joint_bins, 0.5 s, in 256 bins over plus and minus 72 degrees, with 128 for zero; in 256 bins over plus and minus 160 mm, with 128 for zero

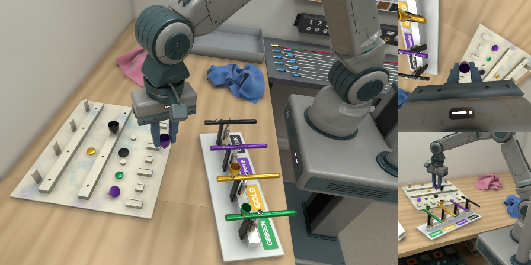R joints -16 32 23 89 -14 62 -80, 527 288 951, 0 -1 -100, 85 53 0, 24. Torso joints 453. Base. Camera 441 654 1341, 3 -72 -70, -99 -13 9

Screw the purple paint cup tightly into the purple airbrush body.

149 113 153 157 123 119 44 0 128 128 128 128
